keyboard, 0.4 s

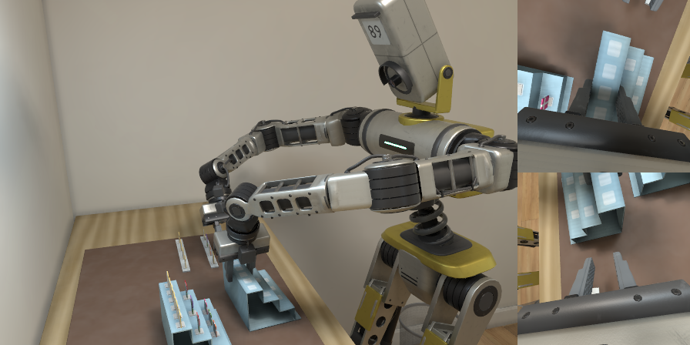R -78 525 1065, 23 81 -54, -94 3 -35, 31. L -53 516 923, -9 94 33, 94 -3 35, 36. Base. Camera 605, -1 29 96, 100 2 0

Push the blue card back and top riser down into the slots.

R> a47 r10 w71 i23 e3 j9 x7 L> a9 f6 w47 e5 z16
